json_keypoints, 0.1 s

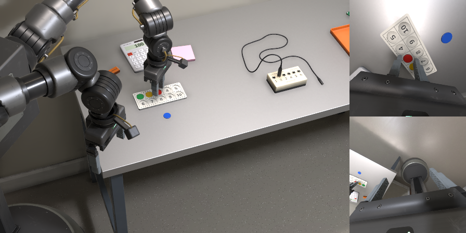R 456 36 1105, 0 0 -100, 0 -100 0, 110. L 345 524 825, 0 -1 -100, -1 -100 1, 31. Camera 970 -700 2231, -28 60 -75, 90 43 1
{"right": {"points": [456.0, 36.0, 1224.7, 455.9, 100.9, 1104.7, 455.9, -29.1, 1104.7]}, "left": {"points": [345.2, 525.2, 944.7, 345.1, 498.7, 825.0, 345.3, 549.7, 824.5]}}

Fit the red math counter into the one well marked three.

{"right": {"points": [455.6, 35.7, 1224.8, 455.6, 100.7, 1104.8, 455.7, -29.3, 1104.8]}, "left": {"points": [340.0, 524.5, 970.2, 339.8, 478.6, 850.6, 340.3, 568.6, 849.9]}}
